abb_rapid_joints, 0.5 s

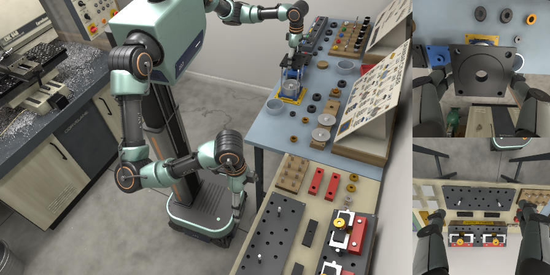R joints 7 41 118 46 -111 -70, 438 -361 1097, 12 2 -99, 0 100 2, 126, tips 0 -75 146, 12 74 147, -12 74 147. L joints 2 50 108 52 -103 98, 417 432 1053, 0 0 -100, -10 -100 0, 93, tips 0 56 146, 12 -55 147, -12 -55 147. Torso joints 892. Base. Camera 607 -760 1866, -37 57 -74, 91 39 -15
T_ROB_R: MoveAbsJ [6.8,40.7,118.2,45.7,-110.5,-70.2], vmax, fine, tool0;
T_ROB_R: g_MoveTo 126.1;
T_ROB_R: Set_thumb [0.0,-74.9,145.6];
T_ROB_R: Set_index [11.5,73.6,146.7];
T_ROB_R: Set_middle [-11.5,73.6,146.7];
T_ROB_L: MoveAbsJ [1.6,50.2,107.5,52.2,-102.5,98.1], vmax, fine, tool0;
T_ROB_L: g_MoveTo 93.3;
T_ROB_L: Set_thumb [0.0,55.7,145.9];
T_ROB_L: Set_index [11.5,-54.6,147.0];
T_ROB_L: Set_middle [-11.5,-54.7,146.8];
Set_torso [892.3];
Set_base [0.0,0.0,0.0];

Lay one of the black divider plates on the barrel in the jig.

T_ROB_R: MoveAbsJ [6.7,40.9,118.2,45.8,-110.4,-70.2], vmax, fine, tool0;
T_ROB_L: MoveAbsJ [0.7,48.2,106.0,49.7,-101.1,96.5], vmax, fine, tool0;
T_ROB_L: g_MoveTo 78.8;
T_ROB_L: Set_thumb [0.0,17.3,141.5];
T_ROB_L: Set_index [11.5,-24.2,145.1];
T_ROB_L: Set_middle [-11.5,-23.2,144.9];
Set_base [-0.1,-0.1,0.0];
